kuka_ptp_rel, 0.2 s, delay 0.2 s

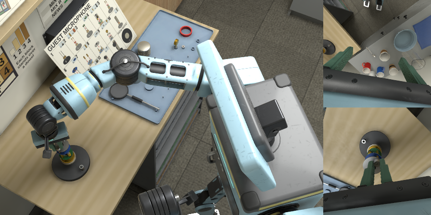R joints 107 27 -105 55 102 -85 111, 605 -268 202, 0 -1 -100, 99 10 0, 14. L joints 120 33 -68 107 -61 115 -96, 337 143 454, 0 0 -100, 0 100 0, 110. Torso joints 511. Base. Camera 388 359 1464, -12 -48 -87, -97 24 1

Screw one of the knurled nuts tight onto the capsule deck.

R: PTP_REL {A1 -0.13, A2 -0.13, A3 0.22, A4 -0.24, A5 -0.24, A6 -0.10, A7 18.78}
R: GRIP(0.0)
L: PTP_REL {A1 -0.01, A2 0.05, A3 0.02, A4 0.05, A5 0.02, A6 0.00, A7 0.00}
